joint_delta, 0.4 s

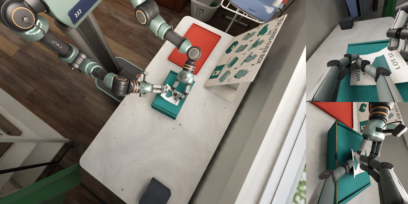R joints -2 -7 110 33 -66 -20, 543 -79 133, 62 56 -55, 66 -1 75, 13, tips 0 -15 145, 12 15 147, -12 14 146. L joints 37 -11 47 53 -71 -10, 632 -69 104, 17 -86 -48, -97 -7 -22, 0, tips 0 5 144, 12 -3 146, -12 -3 145. Torso joints 702. Base. Camera 676 -323 853, -18 21 -96, 84 55 -4

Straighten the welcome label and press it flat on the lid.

R489502507503502498499t500500500i500500500m500500500 L502501489499503497500t500500499i500500500m500498501
